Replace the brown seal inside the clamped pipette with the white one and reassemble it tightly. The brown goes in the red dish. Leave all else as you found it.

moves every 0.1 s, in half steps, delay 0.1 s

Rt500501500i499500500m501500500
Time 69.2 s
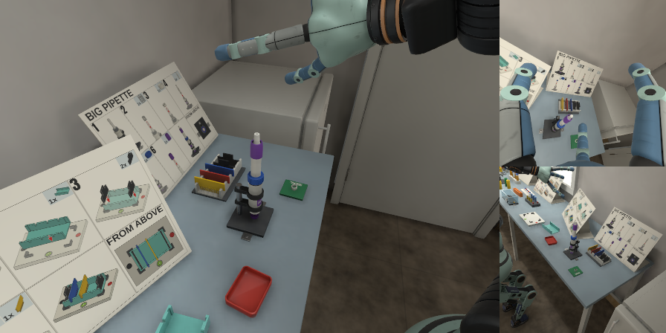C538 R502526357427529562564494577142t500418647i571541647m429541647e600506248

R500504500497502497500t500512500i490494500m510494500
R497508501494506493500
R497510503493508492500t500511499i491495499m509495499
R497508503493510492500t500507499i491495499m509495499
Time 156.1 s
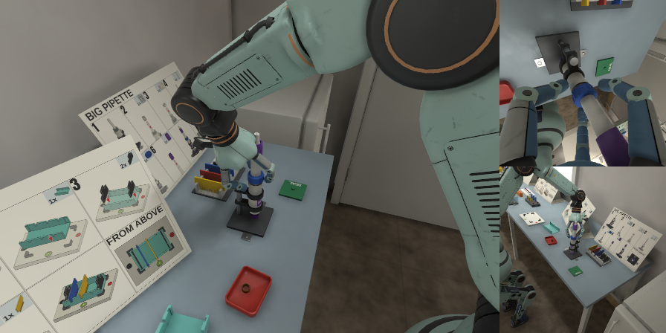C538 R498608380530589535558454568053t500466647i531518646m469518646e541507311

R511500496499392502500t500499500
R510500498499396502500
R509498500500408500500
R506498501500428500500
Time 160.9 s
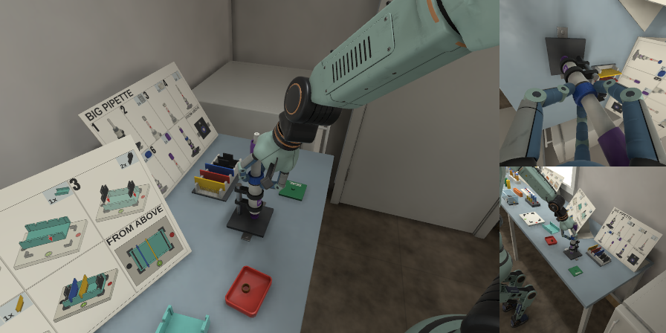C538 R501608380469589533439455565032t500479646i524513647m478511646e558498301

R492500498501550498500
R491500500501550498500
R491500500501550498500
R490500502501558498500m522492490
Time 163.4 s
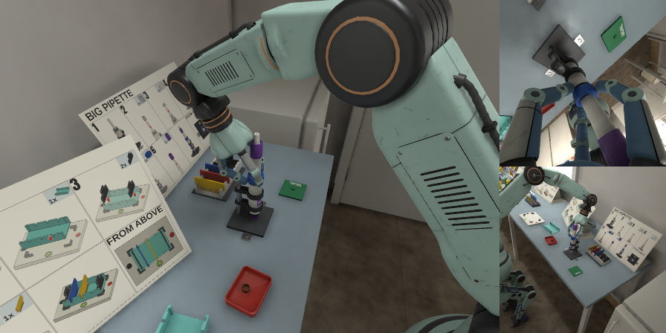C538 R498609381545589506588454513042t500474646i527516647m474514647e531517323

R506498492502390501500t500493500i502501499m496503499
R508498493500390500500m500501500
R507500494500392500500i499500500m502499500
R508500497500392500500
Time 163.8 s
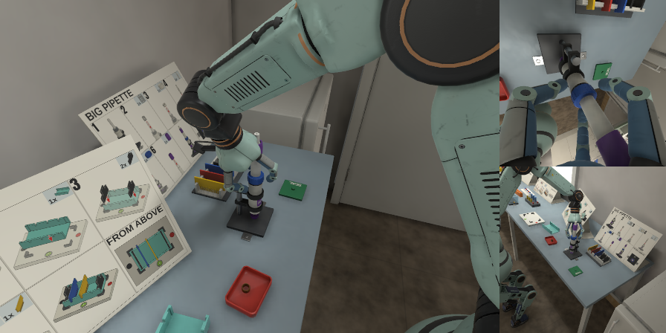C538 R499608380526589538550454574055t500465646i531518646m469518646e543505310

R510498498500396500500
R509498500500400500500
R506500501500418500500
R504500502500440500500
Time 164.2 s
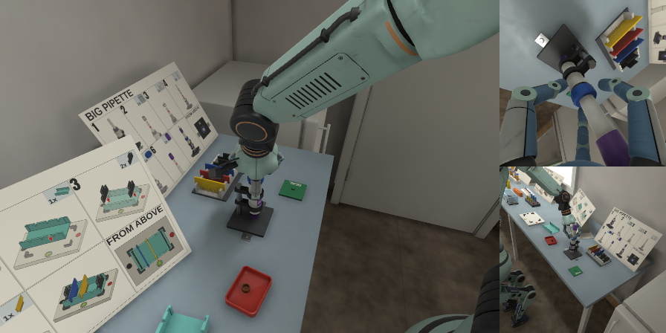C538 R500608379493589545484454588054t500465646i530518646m470518646e555499302

R504500502497448501500
R504500502497450501500
R503500503500450500500
R501500503500450500500
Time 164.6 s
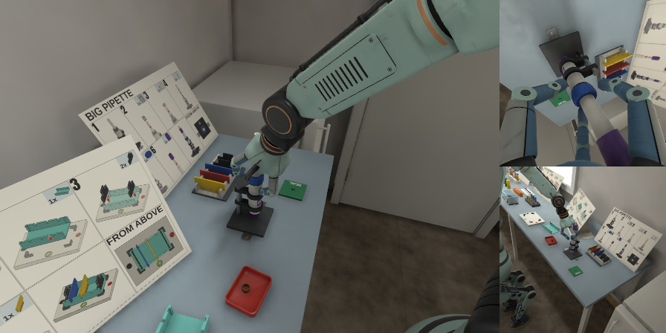C538 R500608380476589538452455575054t500465646i530518646m470518646e558498301

R501500503500450500500
R503500503501448503500
R502500505501446503500
R502500505500434500500
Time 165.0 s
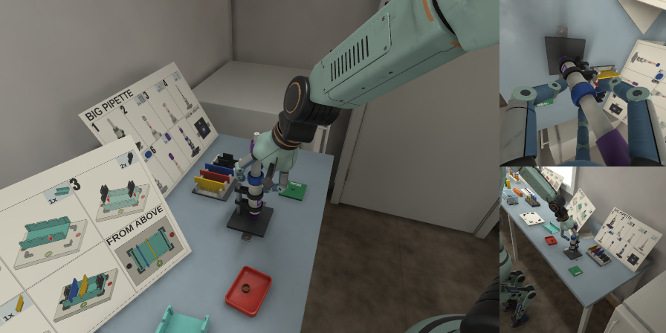C538 R501608380463589527428454552054t500465646i530518646m470518646e558499304

R499500506500420500500
R500500509502408501500
R499500511502398501500
R499500511502390501500
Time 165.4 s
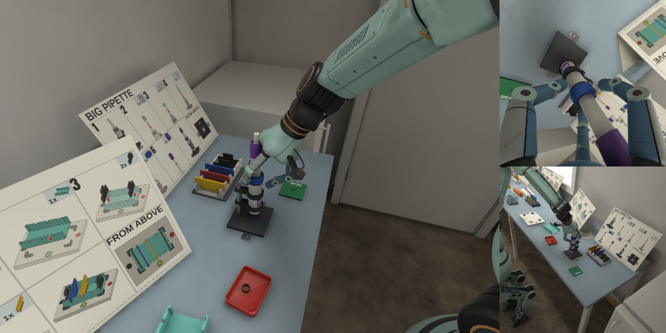C538 R501608381455589501411455500054t500465646i530518646m470518646e554503316

R498500510500388500500
R495502506500390500500
R493502506500390500500
R492502503500390500500
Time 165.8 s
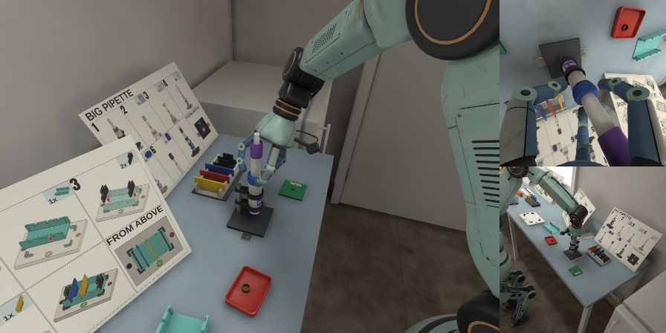C538 R500608382469589467440455434054t500465646i530518646m470518646e547513333

R490500502500388500500
R491500500500402500500t500510500i491495500m508495500
R492500498500424500500t500511500i490494500m509494500
R496500498499450502500t500511500i490494500m509494500
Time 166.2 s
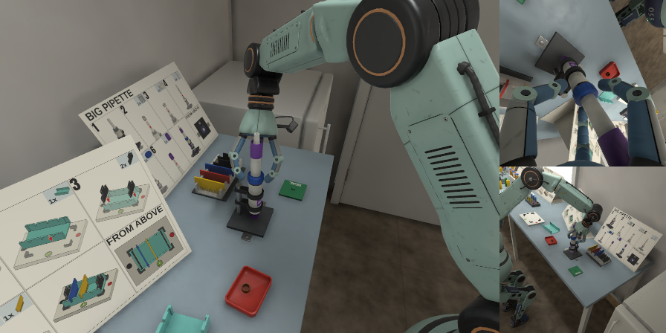C538 R500608382499589455498455411051t500467646i529517646m471517646e540521340

R498500499499478502500t500510500i501500500m509494500
Rt500502499i494495497m505498498
Rt500508496i485490493m512494494
Rt500512492i477486488m518490489
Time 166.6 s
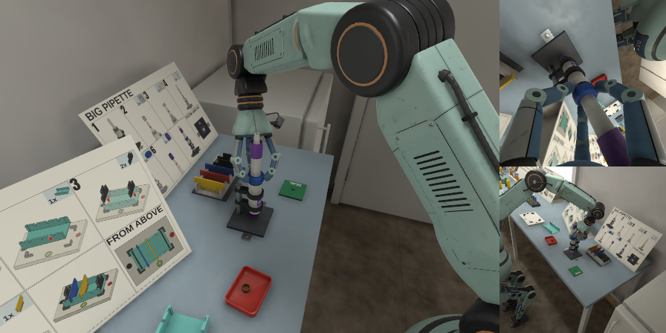C538 R499608382509589455518454413036t500476647i525515647m478513647e537524340

R502500501500510500500t500514493m519489489
R503500503500532500500t500515493i476486487m522489488
R505498503500560500500t500517492i474485486m524487487
R508498502500586500500t500518492i472484484m524486486
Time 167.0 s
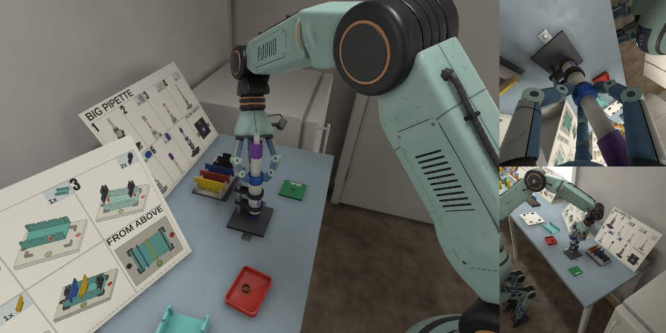C538 R499609382501589454503454411033t500478645i524514646m479512645e540521339

R509498500500602500500i472485484
R510498498500608500500
R508498497500610500500
R507498494498610499500t500516492i473487486m521487488
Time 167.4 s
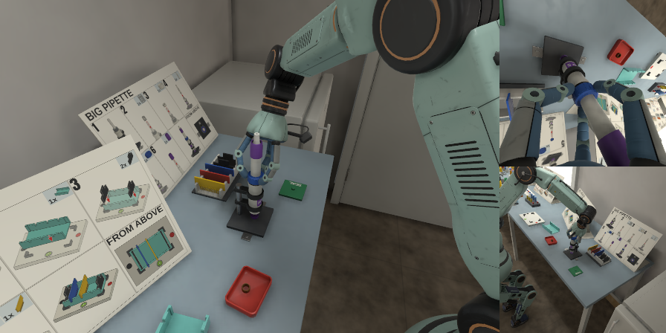C538 R500609382469589466441454433033t500478645i524513646m480512645e549510330

R503498493498608499500t500514494i475489488m518489490
R502498490500608500500t500513494i477490489m516490491
R501498489500608500500
R498498490498608499500t500516493i474489488m519489490
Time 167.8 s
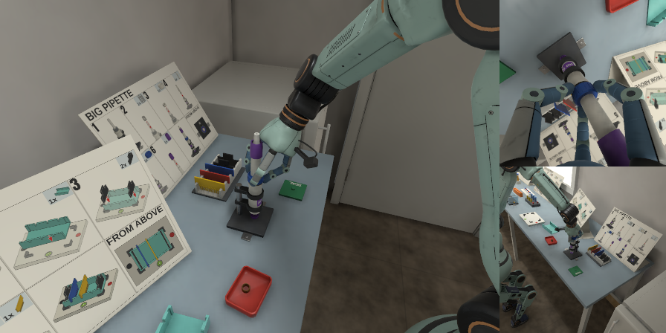C538 R501609381454589500411454497033t500477645i524513646m479512645e555501313

R495498491498598499500t500518491i472488485m521487487
R494500493498576499500t500519491i471487485m523487487
R496500494498558499500
R495500496500552500500
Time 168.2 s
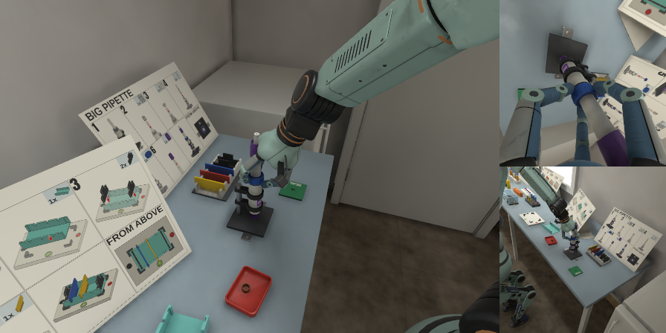C538 R501609380464589527428455553033t500477645i523513646m479511645e558499303

R495500496500552500500
R495500496500552500500
R495500497501550498500
R493498497501548498500
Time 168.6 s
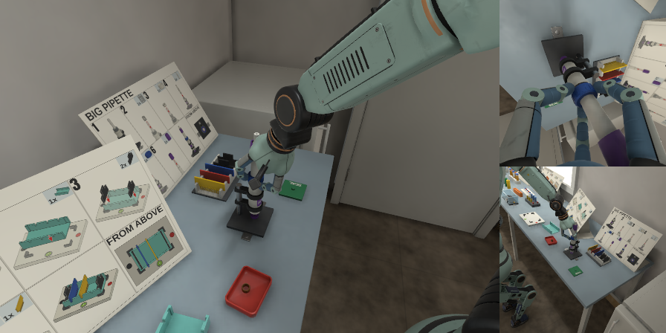C538 R500608380476589539453454576033t500477645i523513646m479512645e557499301

R492498498501550498500
R494498499501562498500
R491498500500576500500
R488498501500588500500
